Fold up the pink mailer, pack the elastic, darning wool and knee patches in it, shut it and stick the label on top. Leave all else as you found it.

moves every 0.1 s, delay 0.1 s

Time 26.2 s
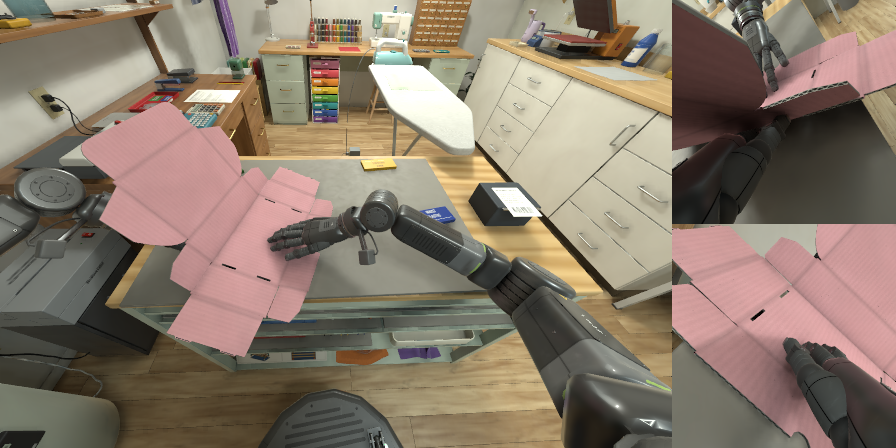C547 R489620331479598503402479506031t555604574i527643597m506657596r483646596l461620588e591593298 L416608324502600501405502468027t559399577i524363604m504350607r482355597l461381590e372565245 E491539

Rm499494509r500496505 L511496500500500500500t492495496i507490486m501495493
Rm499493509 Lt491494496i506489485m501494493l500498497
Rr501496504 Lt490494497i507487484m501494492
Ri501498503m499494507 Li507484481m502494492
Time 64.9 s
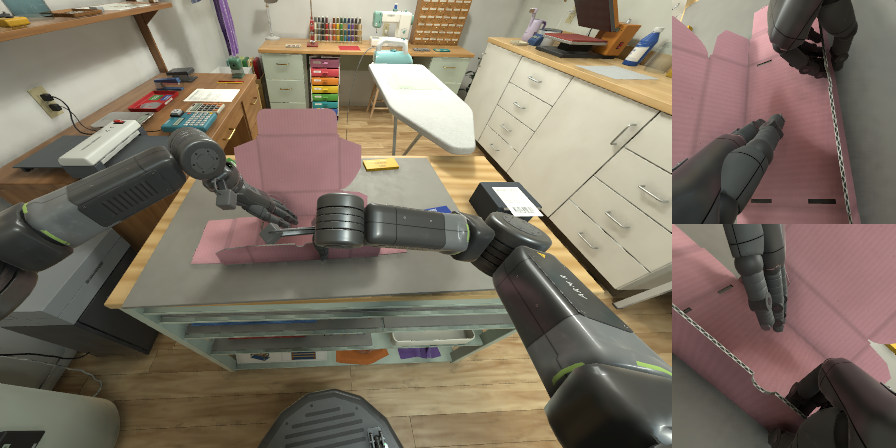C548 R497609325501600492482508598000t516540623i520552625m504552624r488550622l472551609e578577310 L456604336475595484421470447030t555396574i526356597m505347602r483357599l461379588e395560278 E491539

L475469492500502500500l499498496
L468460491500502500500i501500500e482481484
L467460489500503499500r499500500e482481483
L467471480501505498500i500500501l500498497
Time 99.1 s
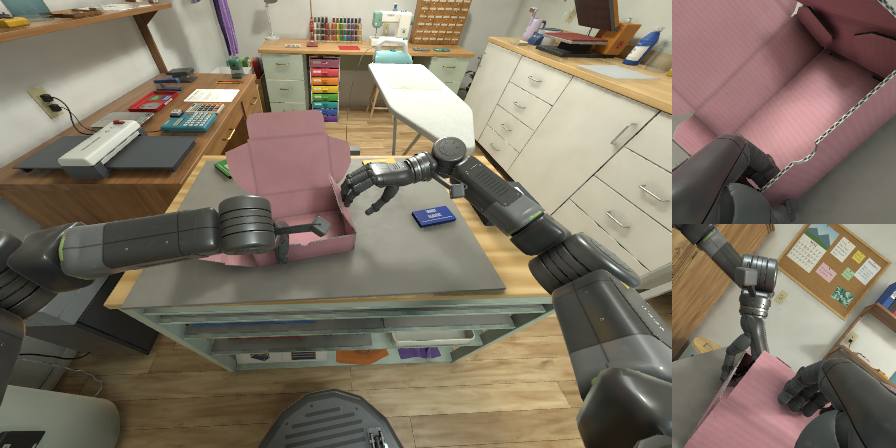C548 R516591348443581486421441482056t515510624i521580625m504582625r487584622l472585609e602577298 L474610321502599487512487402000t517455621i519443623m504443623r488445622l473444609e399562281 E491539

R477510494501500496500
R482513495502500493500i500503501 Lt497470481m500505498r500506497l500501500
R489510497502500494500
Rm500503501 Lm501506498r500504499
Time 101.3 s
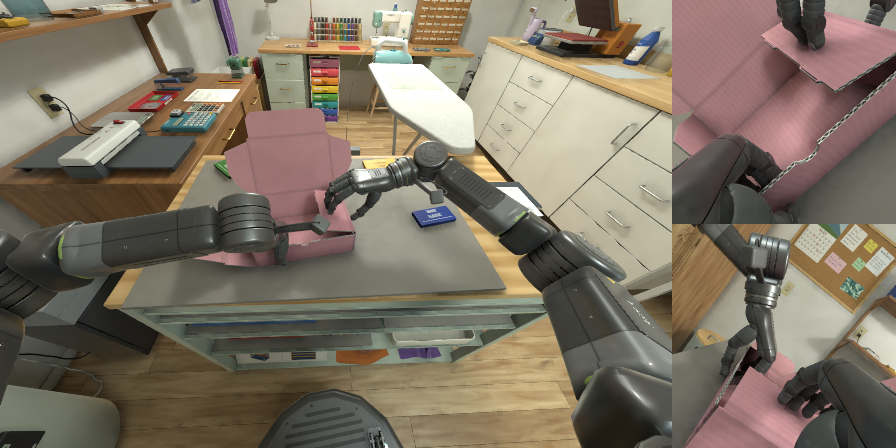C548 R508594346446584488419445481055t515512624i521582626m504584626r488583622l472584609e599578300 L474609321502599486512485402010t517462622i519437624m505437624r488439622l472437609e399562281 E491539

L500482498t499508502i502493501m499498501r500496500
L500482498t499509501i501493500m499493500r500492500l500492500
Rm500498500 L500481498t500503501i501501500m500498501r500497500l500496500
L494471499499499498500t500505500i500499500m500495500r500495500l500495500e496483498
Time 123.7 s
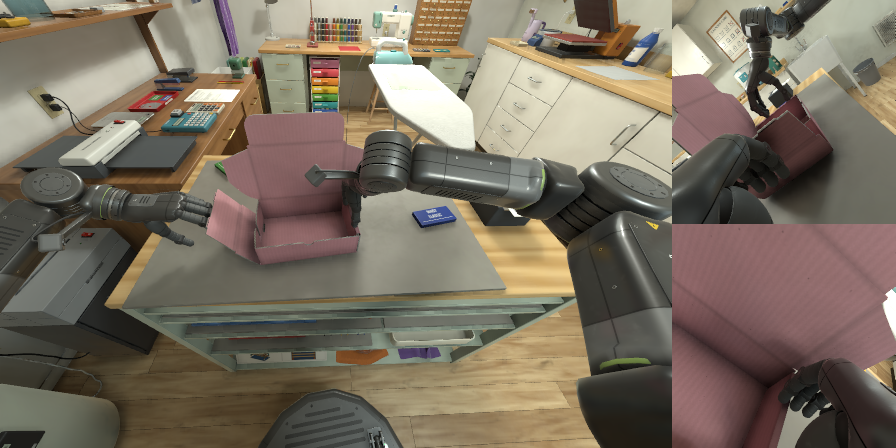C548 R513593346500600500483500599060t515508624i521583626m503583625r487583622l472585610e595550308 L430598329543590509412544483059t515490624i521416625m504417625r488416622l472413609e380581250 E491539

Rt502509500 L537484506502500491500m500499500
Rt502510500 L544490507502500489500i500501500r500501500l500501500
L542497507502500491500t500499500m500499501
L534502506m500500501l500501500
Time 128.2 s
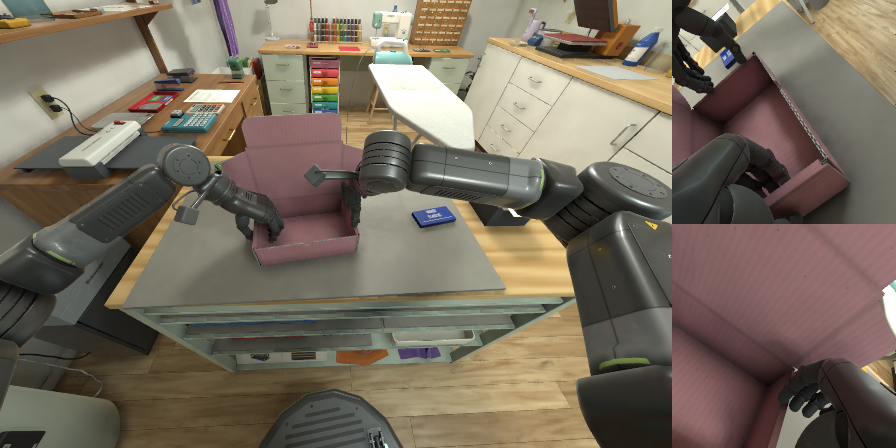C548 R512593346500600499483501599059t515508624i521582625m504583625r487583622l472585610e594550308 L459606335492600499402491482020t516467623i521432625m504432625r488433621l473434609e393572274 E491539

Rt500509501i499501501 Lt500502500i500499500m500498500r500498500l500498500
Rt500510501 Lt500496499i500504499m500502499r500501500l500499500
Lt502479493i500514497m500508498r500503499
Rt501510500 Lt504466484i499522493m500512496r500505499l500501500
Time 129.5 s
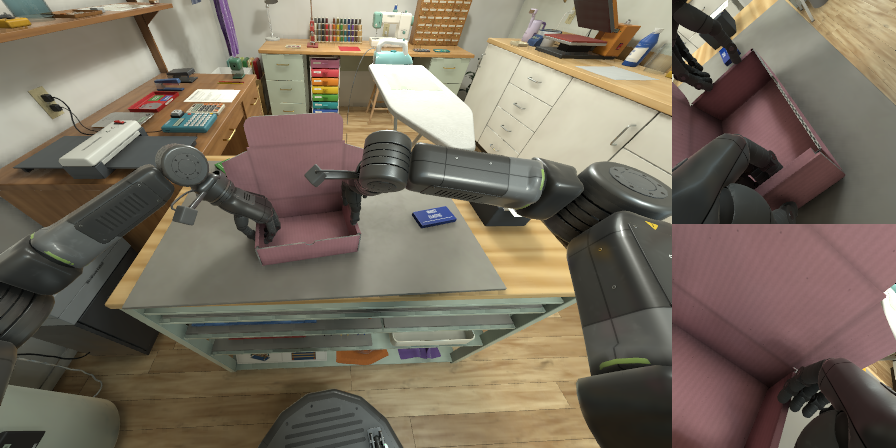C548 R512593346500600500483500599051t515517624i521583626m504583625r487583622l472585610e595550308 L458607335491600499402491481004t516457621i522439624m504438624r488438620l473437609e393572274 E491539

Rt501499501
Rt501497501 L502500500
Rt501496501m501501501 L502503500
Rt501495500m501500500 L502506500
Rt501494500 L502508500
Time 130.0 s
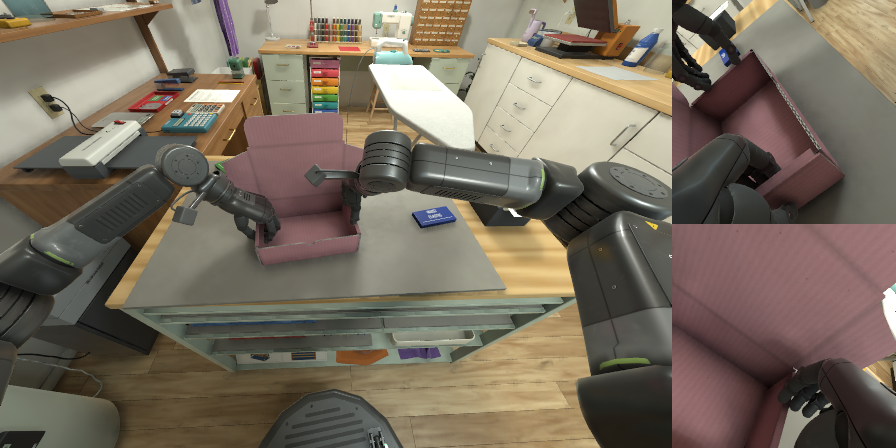C548 R512593347500600500483500599051t515517624i521583626m504583625r487583622l472585610e595550308 L458607335491600499402491481004t515457621i520439624m504438624r488438620l473438609e393572273 E491539

Rt501493501 L502510500
Rt500492501
Rt500491501 L502509500t505470483r500502500
Rt500489500m500499500 L503508500499499500500
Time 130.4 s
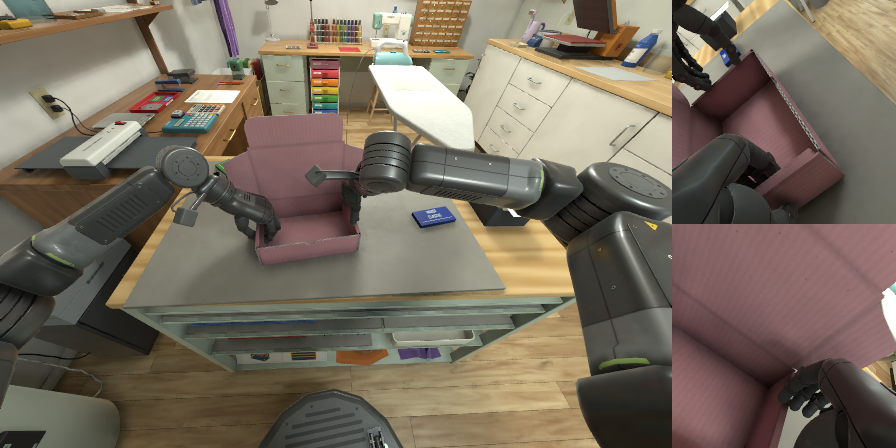C547 R512593347500600500483500599051t516516625i521583626m504583625r487583622l472585610e595551308 L458607335491600500402492481003t515457621i520439624m504439624r488439620l473438609e393573274 E491539

Rt500488500 L503507500499499499500t504473485i500516493m500507497
L504506501500499498500t504475487i501515494m500506498
Rt500492500 L504505501500500498500t502486494i500508497m500503499r500501500
L505504501500500498500t500498499i500501500m501500500r500500499
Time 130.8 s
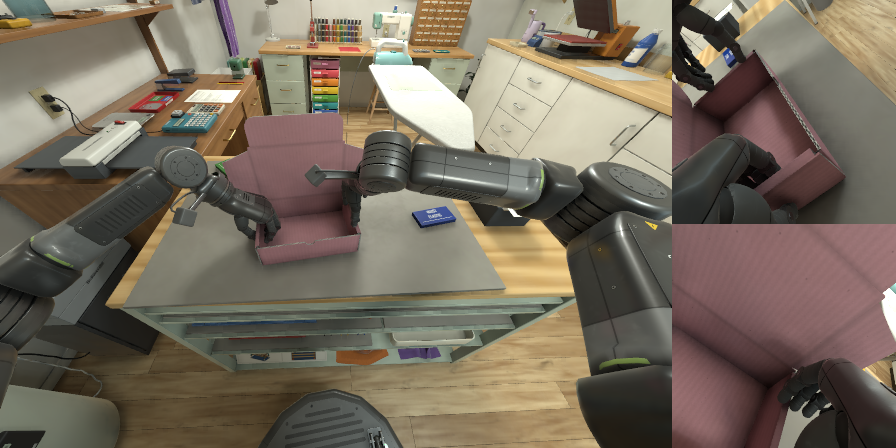C547 R513593347500600500483500599059t515509625i521583626m504583625r487583622l472585610e595551308 L458607335493600499402493480004t515458621i521440624m504439624r488439621l473438609e393573273 E491539

Lt500501500i499499500m500499500r500499500l500499500
Rt500497500 L505502501500499498500i499497500m500498500r500497500l500498500
Rt500499500 L505499500t500499499m500497500r500498501
Rt500501500 Li500499500m500499500r500500501l500498500
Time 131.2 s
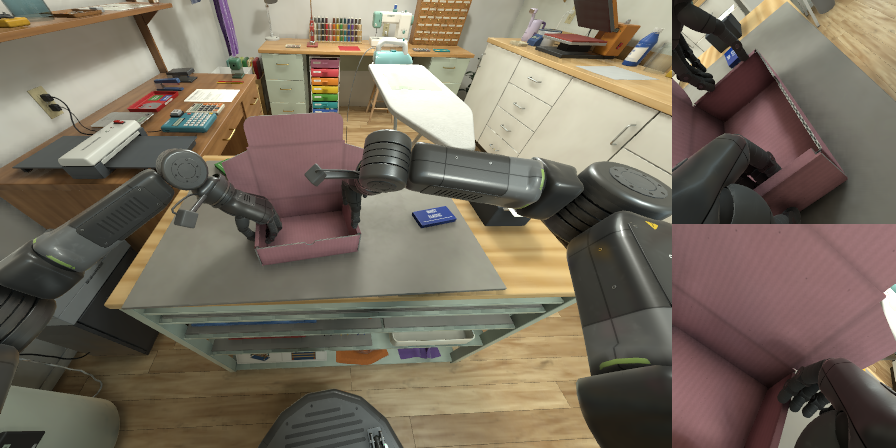C548 R512593347500600500484500599062t515505624i521583626m504582625r487583622l472585610e595550308 L459608335495600499402495480010t516463623i520438624m504438624r488437620l473437609e393574273 E491539

Rt500502500m500501501 L503498499t500496498i500501500m500501500r500501500
Rt500502500 Lt500494498i500502500m500502500
Rt500503500 Lt500493498i500502500m500502500
Rt500504500 L502496499t500492498
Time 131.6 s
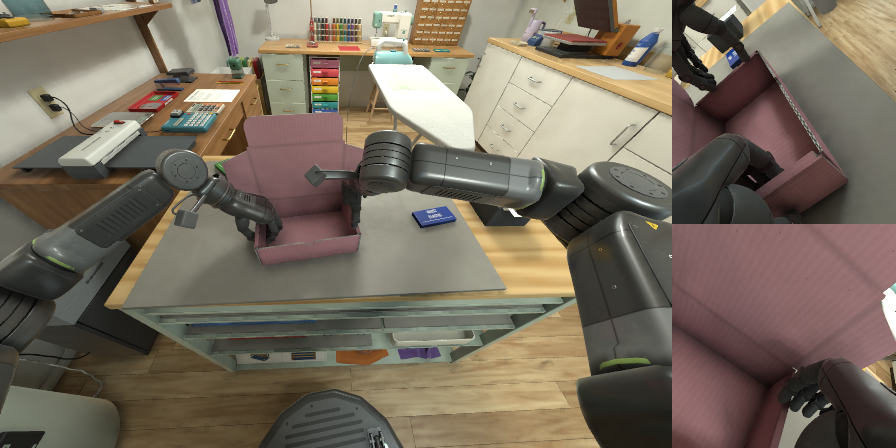C548 R512593346500600500483500599061t515506624i521583626m504583625r487583622l472585610e595550308 L459608335495600499402495479011t515464622i519438624m504438624r488438621l473435609e393574272 E491539

Rt500505500 L502477499500499500500
L502456500500496501500t501492497
Rt501506500m501500500 L502451500501490501500t501492497
Rt502505500 L502460499501484501500t501494497i500499500m500499500r500498500l500498500
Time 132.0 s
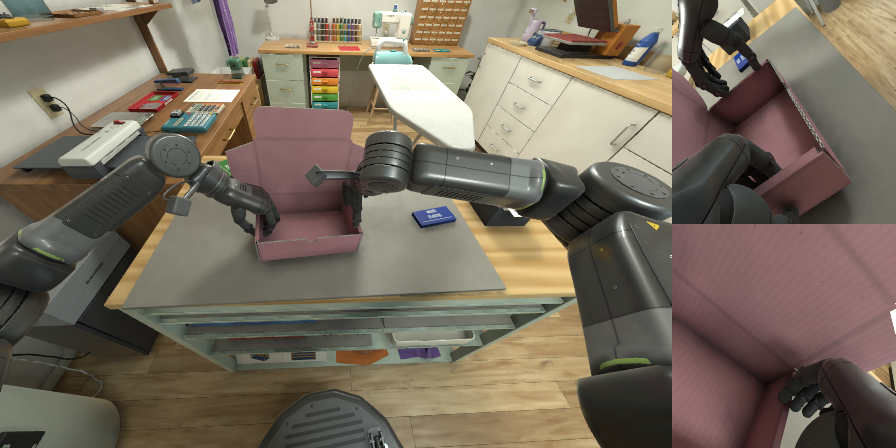C548 R513593347501600500484500599060t513509624i521583626m502584626r487583622l472585610e595550308 L459598335494600499403494476008t515461622i520439624m504439624r488438621l473435609e393571273 E491539

Rt503505500m502499499 L501474499501480500500t500507500i500491501m500491501r500493500l500491500
Rm502498499 L500485500501479499500t500518502i501485501m500483501r500488500l499491500e492490495
Rt504503500m502497499 L500493500501479499500t501528502i501481501m500481501r500482501l499483499
L500495500501479499500t500524502i501486500r500485501l500487499
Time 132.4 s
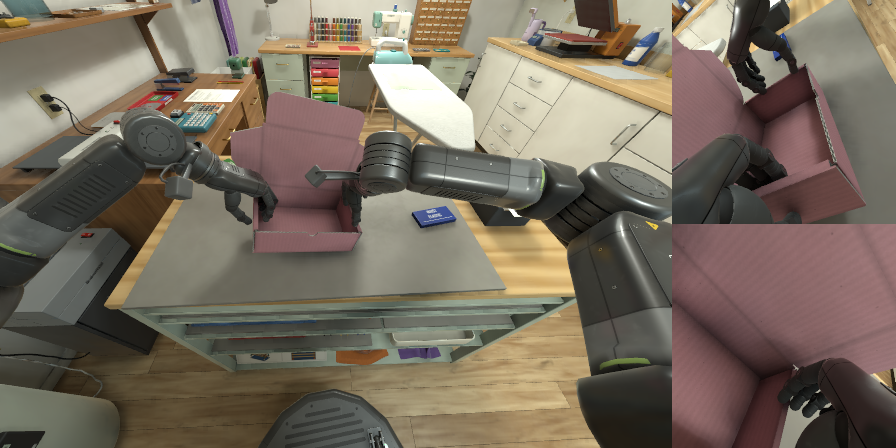C548 R513593346500600500483500599057t514512624i521583626m504584625r487583622l472585610e595550308 L459589335494600498413494451029t515471623i520428625m504427625r488428621l472426609e391565273 E491539

Rm500499500 L500496500501479500500t500513501l501492500
Rt502502501 L500498500501479500500m500498500l500497500
L501498499501480499500
L501498499501479499500
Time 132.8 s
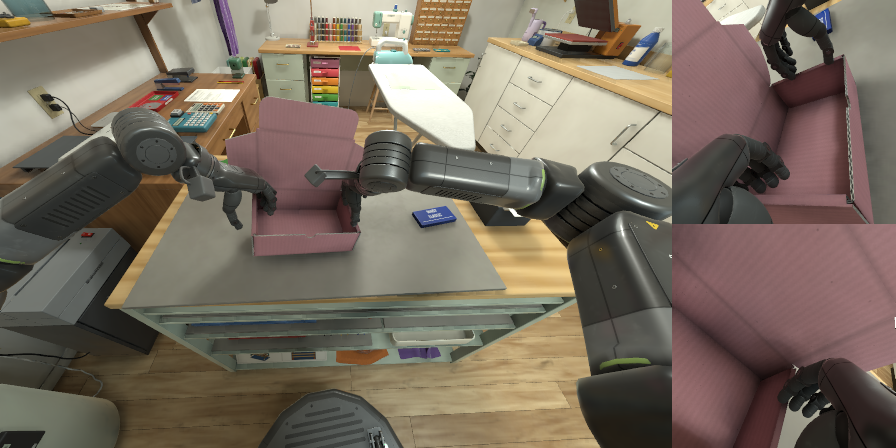C548 R512593346500600500483500599056t516512624i521583626m505582625r487583622l472585610e595550308 L459588335495600498428495431057t515490624i521418625m504418625r488416622l473415609e388563271 E491539

Rt501501500 L500498500501479500500
L499498500501479500500l498502501
Ri499500499 L498498500501478500500l497503501
Rt499500500i498500499 L499499499501478499500l497503501
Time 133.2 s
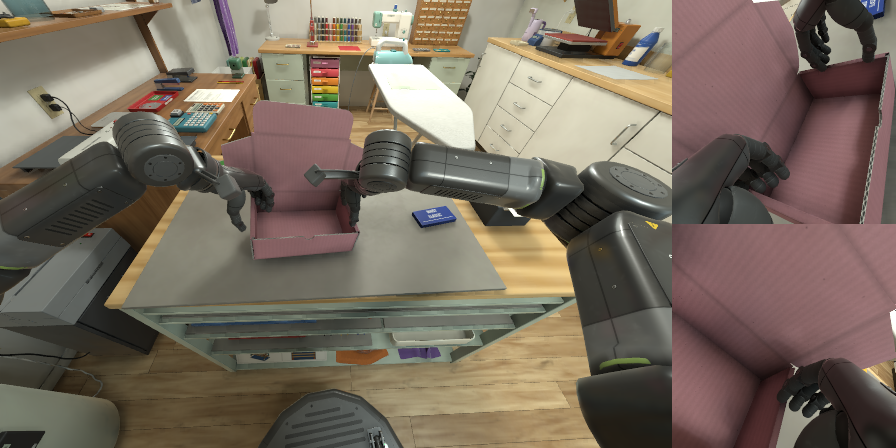C548 R512593346500600500483500599056t517512624i522583626m505582625r487583622l472585610e595550308 L459588335497600498449497414057t515489624i521417625m504417625r488416622l474413609e388563271 E491539

L500499500501478500500r499502500l499501500
Ri497500500 L499499500501479500500r498504500
Rt498500500 L497499501501478500500r498506500
Ri497499500 L496500501501477500500r496507499l501500500e506496507
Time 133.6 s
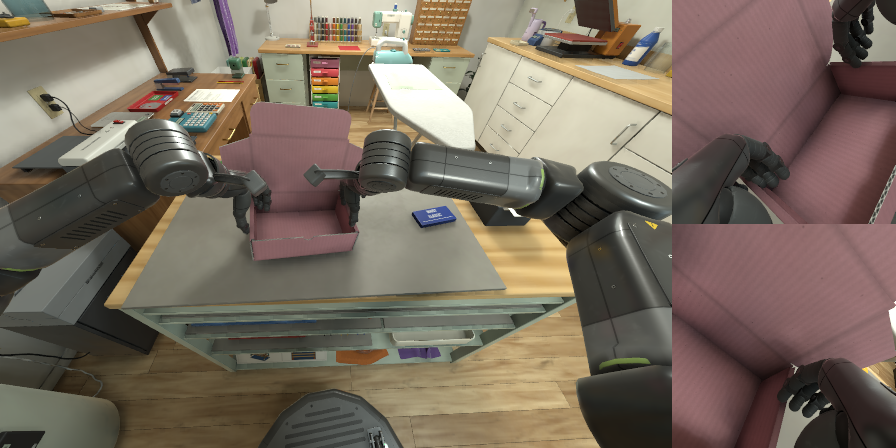C548 R512593346500600500482500598056t517512624i523583625m505582625r487583622l472585610e594550308 L460588335498600499477498403059t512491624i521417625m504417625r491412622l472415609e390562273 E491539

Rt498499501i496499500 L496500501501476500500t506497500r494508499
Rt498498501 L495501501501475501500t509497501r493503500
Rt498498501 L493504501501475501500t511489501i500504500m499502500r494505500
Rt497496500 L494508502502475500500t514480501i500508500m499504500r494504500
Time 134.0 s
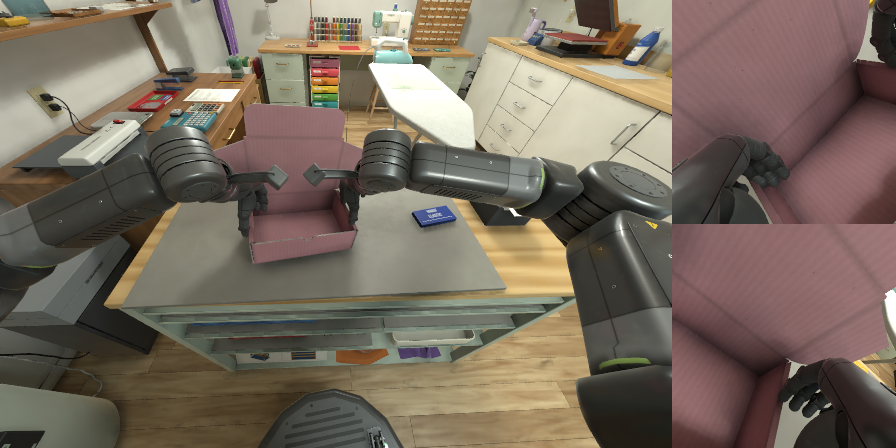C548 R512593346500600500482500598053t517515625i520583625m505582625r487583622l472585610e594550308 L460589335499600499503499400064t500497622i521417625m505418625r493413621l473415609e393562276 E491539

Rt496494500i501500500 L496512502501481500500t516468499i500513499m499506499r495503500
R502503498500500500500t496492500i502500500 L497515502t519463497i500513498m499507498
R511490500499500505500t500497500 L500516500500494500500t513473497i500506499m500504499
R522478502497499511500t501502499m499498500r500498500l500499500e531495481 L500515500t513484499i500497500m500499500
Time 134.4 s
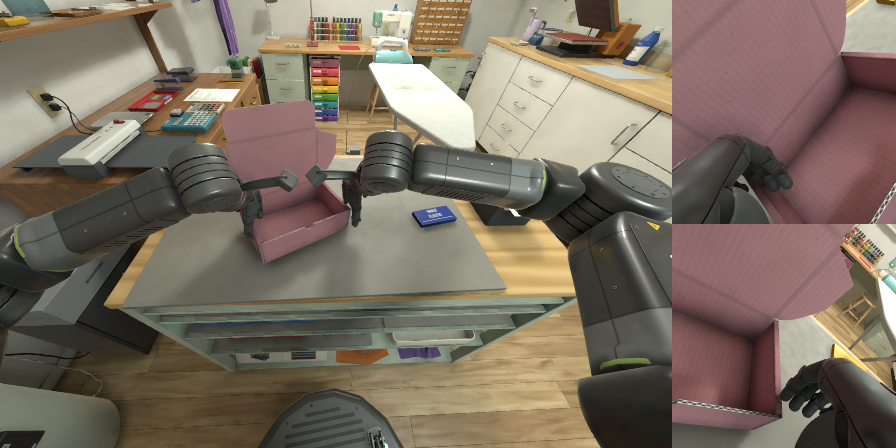C548 R513593346499600500483500599060t513509625i520587625m505582625r487583622l472585610e595551307 L459594335499600500520500402040t502483623i521431624m504424624r491408621l473415609e395564277 E491539

R527474504497499516500t502509499i501491500m499495500r500495500l500494500 L500509500t511495500i500492501m500496501
R527480506497499519500t501511500l500491500 L502502498t503509502i500495501m500499501r499500500l500503500
R523489507496500520500t501505500m500495500r500495500l500497500 L509484499500501499500t501511502i500496501m500499501l500502500
R521493510496500520500t500503500i500495500m500495500r500495500l500497500 L518467501500503498500t500513502i500494501m500497501l499500500
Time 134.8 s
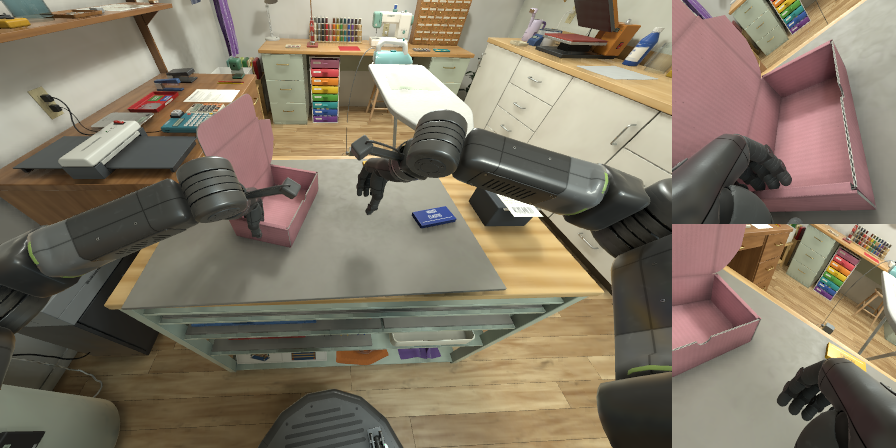C548 R522586348478597496482501598045t515518624i521578625m504578625r487579622l472578610e608551299 L459597335499600500523501403036t515475623i521425625m504422625r488415621l473416609e395566277 E491539

R519495512496500520500t500499500i500500501m501500500r500495500l500498500 L533467505501506495500t500514501i500491500m500494500r500501500l500497500e520485518
R517496513496499520500t501509499i500495500m500499500 L546485506501509493500t500511501i500492500m500494500r500501500l500496500e525494519
R515497514496500520500t500500501i500499500m500499500l500501500 L547510508501509494500
R514497515496500520500t500507499i500495499m500497500l500499500 L540528508501507495500
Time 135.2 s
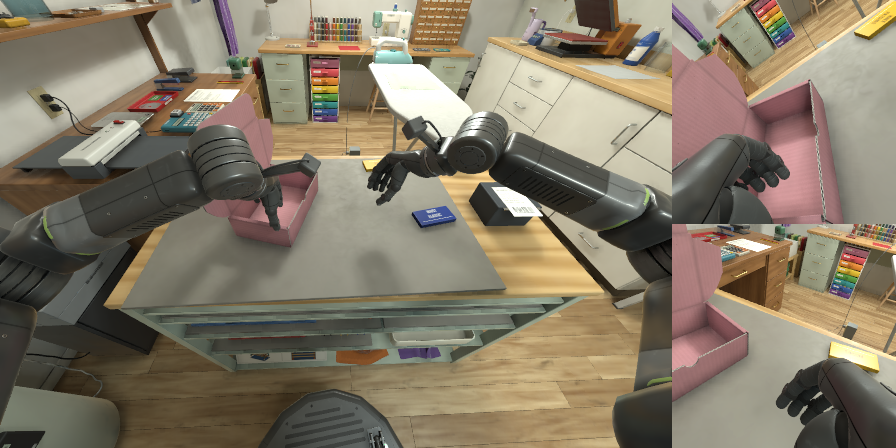C548 R527584352456589490482502598041t515519624i521576626m504576625r487574622l472576610e618555290 L471588337505600501516500401055t515488624i521417625m504417625r487415621l472414609e402562283 E491539

R513498516496500520500t501518496i500489498m500493499 L525544506
R512498517496500520500t500499500i500499500m500499500 L511551503
R511500518496500520500 L501555499
R510502522496500520500i500506501 L492556499493499502500i499490503
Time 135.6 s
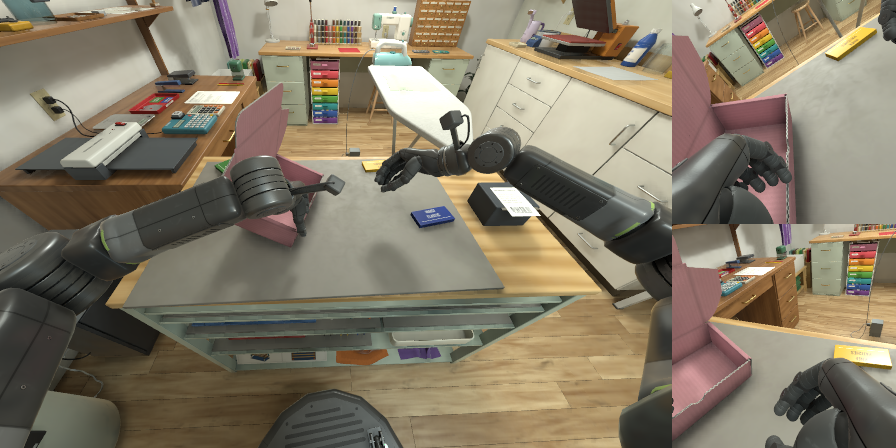C547 R532582361431571485481502598025t516530623i521569625m504571625r487574622l472576610e621560287 L485597342512599508508507401055t515490625i524424623m504416625r488415621l473413609e407569287 E491539

R507501523496500520500 L494535503i498493502
R508498520497500519500e496515501 L494526500i498491501m502502502e499507496
R506500513497500513500t500499500e497510501 L493526499i498489501
Li497488500m502501504
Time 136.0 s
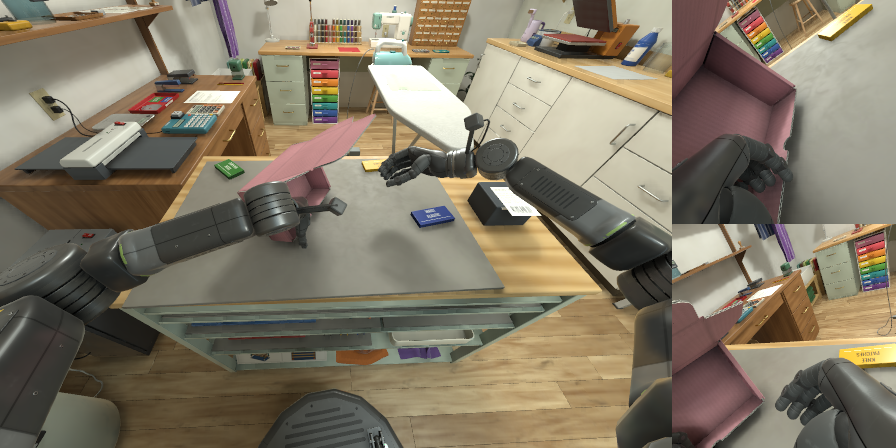C547 R535582367416552482480502598037t515521624i521573625m504573625r487574622l472576610e620566286 L484607342508600506508505401057t515491625i523422626m502415622r487415621l472413609e408574286 E491539

R497501503 Li497487500
R497500503500500500500 Li496486499m503502505
Li496485499
Li495484499m504502506
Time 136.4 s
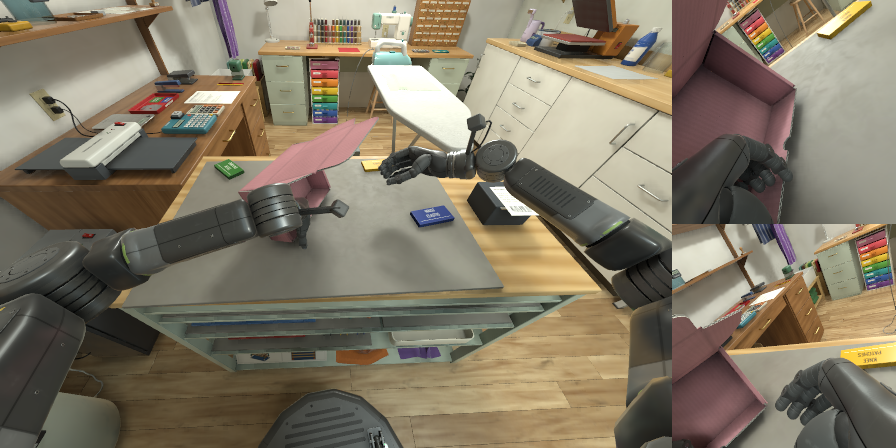C547 R535581369414547481480502598037t515520624i521573625m504573625r487574622l472576610e619567287 L483607342505600507508506401057t515491625i523421626m502415623r487415621l472413609e408573286 E491539

L492520500i495484498
L493516500i494483498
L495512500i494484498m505502505
R498500502 L497508500i493485498
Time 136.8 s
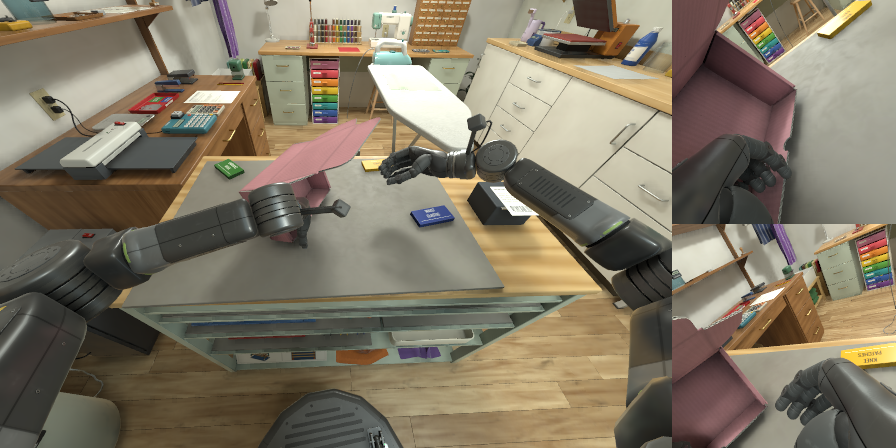C547 R535581368414547481480502598037t515520624i521573625m504573625r487574622l472576610e619567287 L484607341505600506509506401059t515491625i523417626m501415625r487415621l473413609e409573287 E491539

L498506500i492486498
Lm506504503
Li502506501m505503502
Li502511502
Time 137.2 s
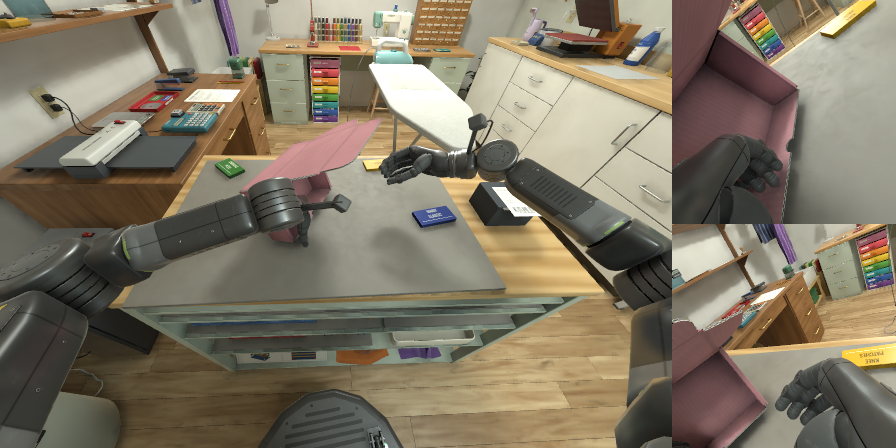C548 R536581368414547481480502598037t515520624i521573625m504573625r487574622l472576610e620567285 L484605341506600505510504401066t515491625i516403624m504416627r487415621l473413609e410572286 E491539

Li502511501m504502501
Li502507501
Li502503500m504501500
Rt500501500l500501500
R493503503500505501500i500499500m500499500l500499500 Li502501500
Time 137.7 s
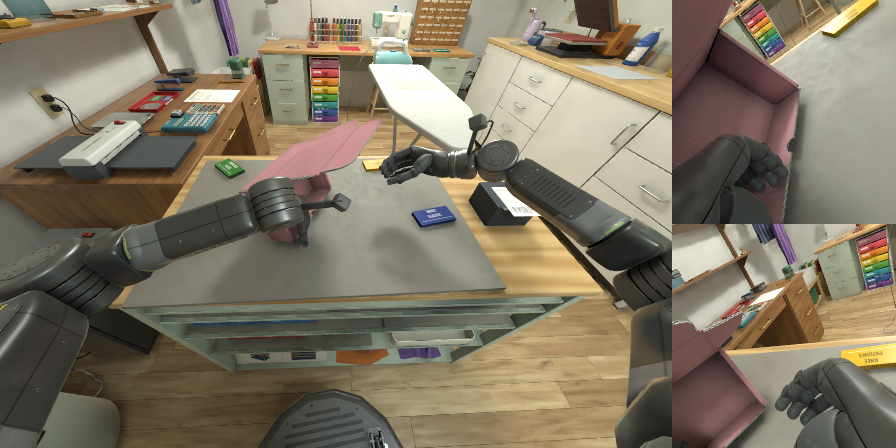C548 R536581368414547481480502598037t515520624i521573625m504573625r487574622l472576610e620567285 L484606341506600505511504401060t515491625i519415626m505416627r487415621l473413609e410572286 E491539

R483507508500512503500 Li502502500m503501500
R475509511500516505500 Lm503501499
R474509512500516506500 Li503503500
R475509511500516506500
